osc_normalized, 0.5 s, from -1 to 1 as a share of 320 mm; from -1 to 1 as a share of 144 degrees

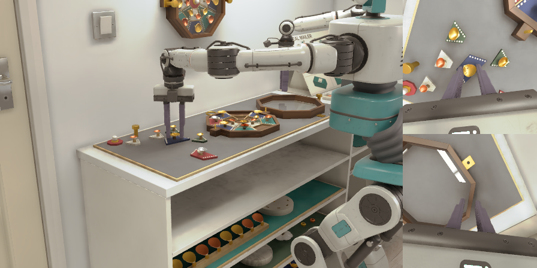R 569 -263 74, 0 0 -100, 75 -66 0, 27. L 527 412 36, 0 0 -100, -78 -63 0, 34. Base. Camera -614 1419 550, 67 -67 -32, -71 -71 -1

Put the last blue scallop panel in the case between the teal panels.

[0.000, 0.000, 0.000, 0.000, 0.000, 0.000, 0.57, -0.004, -0.009, 0.051, 0.000, 0.000, 0.000, 0.56, 0.000, 0.000, 0.000]
